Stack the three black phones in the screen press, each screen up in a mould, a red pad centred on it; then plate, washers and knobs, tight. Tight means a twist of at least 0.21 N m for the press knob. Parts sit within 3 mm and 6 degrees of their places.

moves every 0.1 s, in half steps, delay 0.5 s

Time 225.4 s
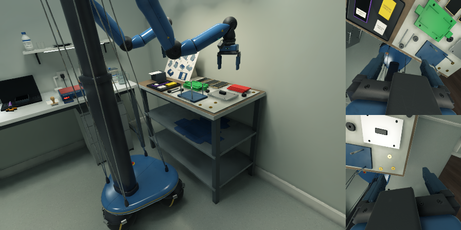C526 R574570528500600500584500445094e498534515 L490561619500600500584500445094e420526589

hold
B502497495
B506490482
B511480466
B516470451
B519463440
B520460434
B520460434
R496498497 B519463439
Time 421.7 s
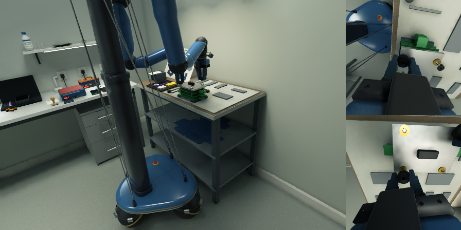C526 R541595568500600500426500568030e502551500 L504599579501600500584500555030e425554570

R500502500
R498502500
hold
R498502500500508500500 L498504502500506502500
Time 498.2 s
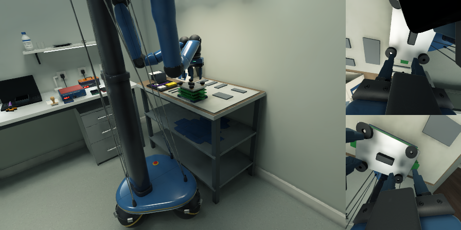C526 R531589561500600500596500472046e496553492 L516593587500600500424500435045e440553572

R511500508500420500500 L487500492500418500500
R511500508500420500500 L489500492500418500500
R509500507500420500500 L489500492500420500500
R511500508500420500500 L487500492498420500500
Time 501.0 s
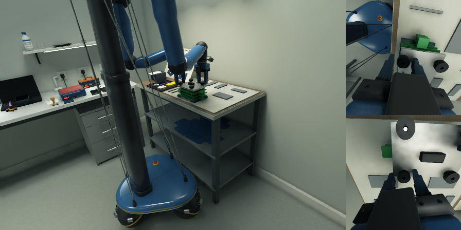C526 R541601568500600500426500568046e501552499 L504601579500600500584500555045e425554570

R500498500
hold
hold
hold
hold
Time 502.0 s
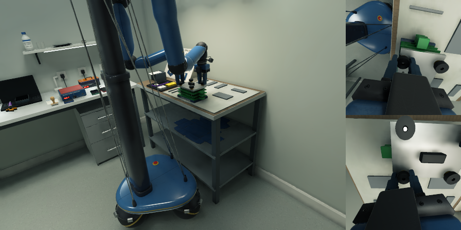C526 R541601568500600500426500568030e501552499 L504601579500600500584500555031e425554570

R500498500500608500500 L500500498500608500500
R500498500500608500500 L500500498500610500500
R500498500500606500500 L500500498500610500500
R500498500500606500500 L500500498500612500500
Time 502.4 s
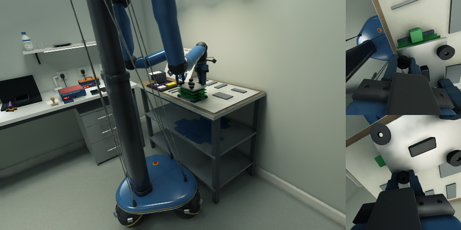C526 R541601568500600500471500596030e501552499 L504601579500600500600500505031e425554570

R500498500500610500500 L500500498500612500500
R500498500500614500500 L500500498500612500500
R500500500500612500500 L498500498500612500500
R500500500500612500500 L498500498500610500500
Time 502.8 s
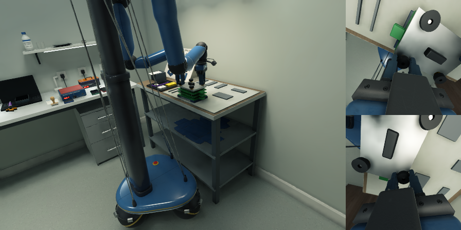C526 R541601569500600500550500587030e501552500 L504601579500600500573500432032e425554570

R500500498500612500500 L498500498500612500500
R500500498500610500500 L498500498500612500500
R500500498500612500500 L498500498500610500500
R500500498500610500500 L498500498500612500500
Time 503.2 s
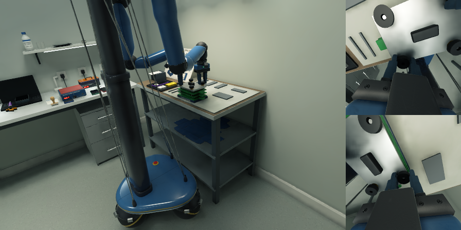C526 R541601569500600500597500525031e501551500 L504601579500600500500500400031e425554570

R500500498500602500500 L498500498500604500500
R500500500500568500500 L498500498500568500500
hold
hold
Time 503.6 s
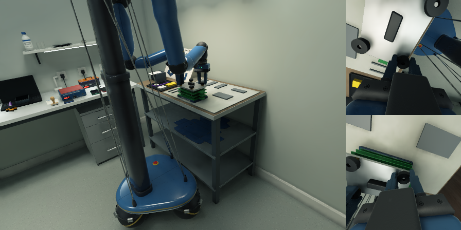C526 R542601569500600500585500447032e502551500 L504602579500600500428500431032e425554570

hold
R498498500500506500513 L498500500500502500513
hold
hold
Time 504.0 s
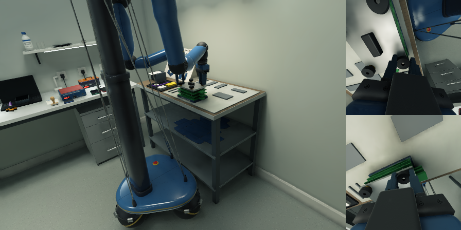C526 R542601569500600500533500406031e502551500 L504602578500600500400500491031e425554570

hold
hold
R500500500
hold
hold
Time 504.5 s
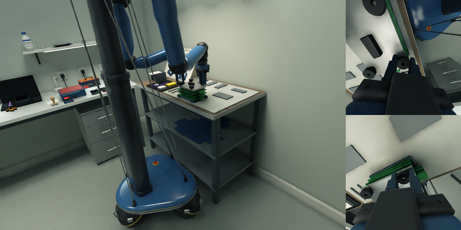C526 R542601569500600500532500405030e502551500 L504602578500600500400500493037e425554570

hold
hold
L500498502500454500495
L500498502500408500500
L500500500500394500500
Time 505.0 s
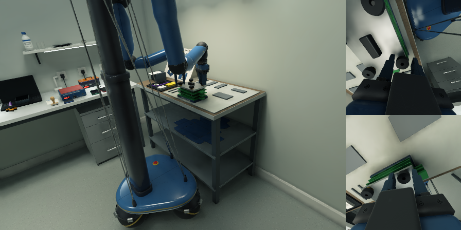C526 R542601569500600500530500405043e502551500 L504602578500600500400500494043e425554570

L500500500500394500500
L500500500500392500500
L500500500500392500500
L500500500500392500500
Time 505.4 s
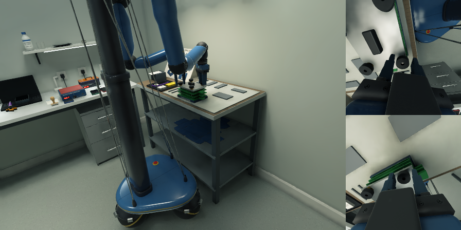C526 R542601569500600500530500405043e502551500 L504602578500600500405500470043e425554570

L500500500500392500482
L500500500500392500500
L500500498500406500500
L500500500500482500500
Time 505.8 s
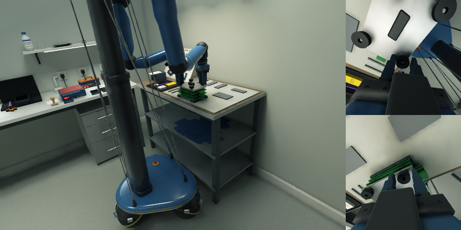C526 R542601569500600500530500405043e502551500 L504602578500600500456500410038e425554570

L500500500500564500500
L500500500500602500500
L500500500500608500500
L500500500500608500500
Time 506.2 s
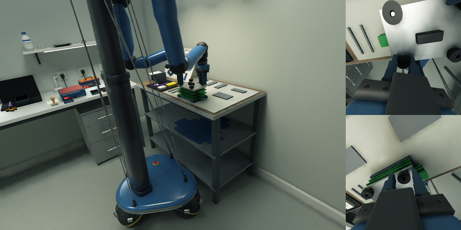C526 R542601569500600500530500405043e502551500 L504602579500600500534500406030e425554570

L498500498500612500500
L498500500500612500500
L500500498500612500500
L500500498502612500500
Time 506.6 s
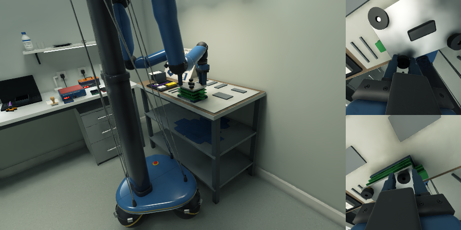C526 R542601569500600500530500405043e502551500 L504602579500600500490500400031e425554570

L500500498502604500500
L500500498500568500500
hold
L498500500500506500500
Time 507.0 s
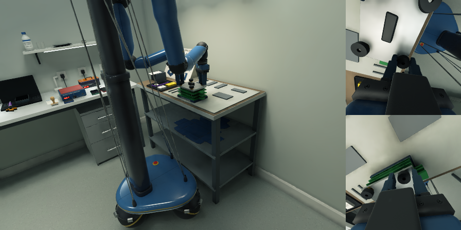C526 R542601569500600500530500405043e502551500 L504602579500600500422500438032e425554570

hold
L500500502500502500513
hold
hold
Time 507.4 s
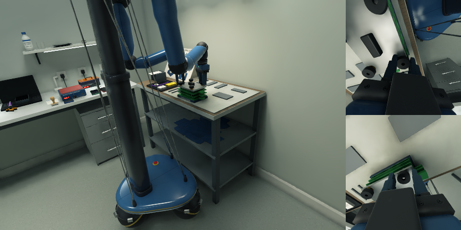C526 R542601569500600500530500405043e502551500 L504602578500600500400500492030e425554570

hold
hold
L500498500
hold
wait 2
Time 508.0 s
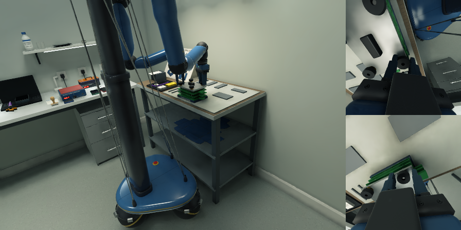C526 R542601568500600500530500405043e502551500 L504602578500600500400500493034e425554570

L500500500500500500477
hold
hold
hold
hold
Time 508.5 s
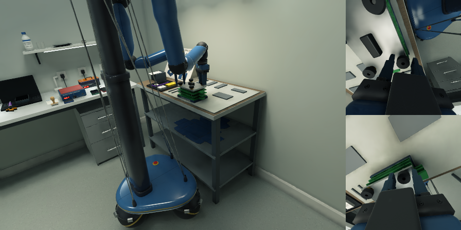C526 R542601569500600500530500405043e502551500 L504602579500600500400500494043e425554570

hold
hold
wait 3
L500500500500506500500
L500500500500516500500
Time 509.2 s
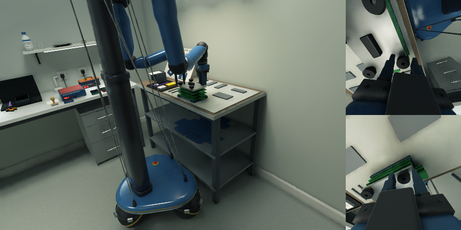C526 R542601569500600500530500405043e502551500 L504602579500600500400500494035e425554570

L500500500500526500500
L500500500500496500500
hold
hold
hold
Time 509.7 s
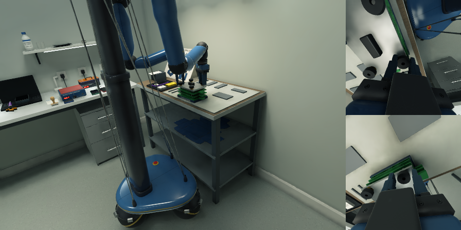C526 R542601569500600500530500405043e502551500 L504602579500600500400500496030e425554570

hold
L500500500500500500513
hold
hold
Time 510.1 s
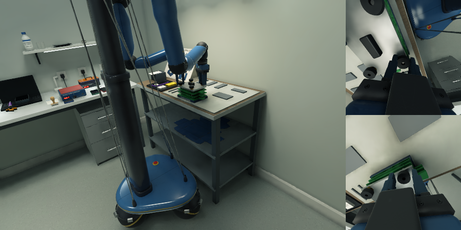C526 R542601569500600500530500405043e502551500 L504602579500600500400500496030e425554570

hold
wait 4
R503476496 L497480506
R509454491 L492460515
R521446479 L483452532
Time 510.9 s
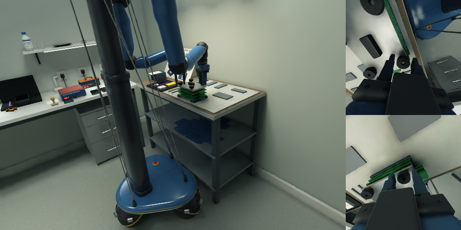C526 R542601569500600500530500405043e502551500 L504602579500600500400500496043e425554570

R534448465 L474456549
R550464451 L470468562
R557480444 L467480568
R548490453 L473488555
R534496467 L482494538
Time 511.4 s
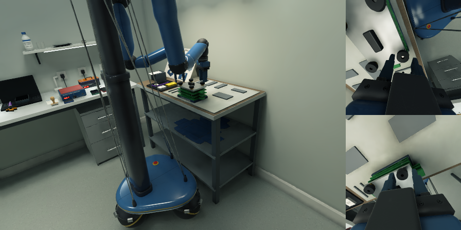C526 R543595567500600500530500405043e502551500 L503596581500600500400500496043e425554570

R517498482 L491498519
L497498506
hold
hold
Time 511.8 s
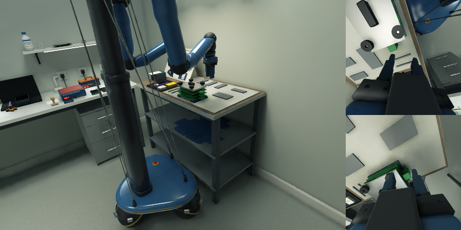C526 R554588557500600500530500405043e504551498 L496590595501600500400500496043e424554569

hold
L500500500
R500500502
hold
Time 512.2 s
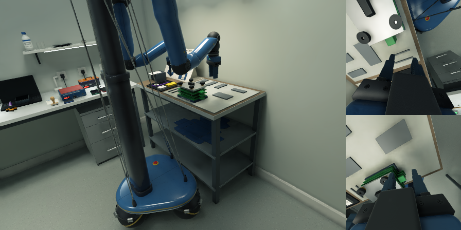C526 R557587553500600500530500405043e505551497 L495589598500600500400500496043e424554568

hold
hold
R500500500
hold
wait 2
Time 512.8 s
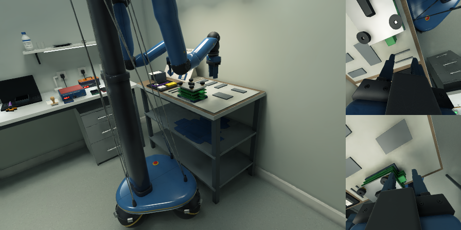C526 R557588554500600500530500405043e505551497 L495589598500600500400500496043e424554568

hold
hold
hold
hold
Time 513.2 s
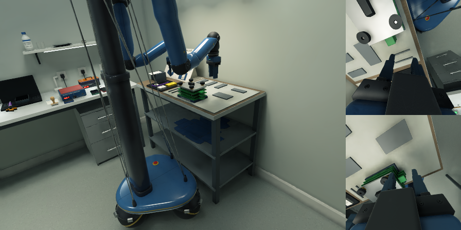C526 R557588554500600500530500405043e505551497 L495589598500600500400500496043e424554568

hold
hold
hold
hold
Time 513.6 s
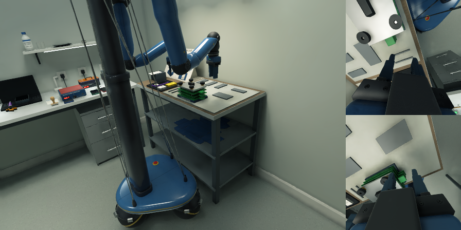C526 R557588554500600500530500405043e505551497 L495589598500600500400500496043e424554568

done
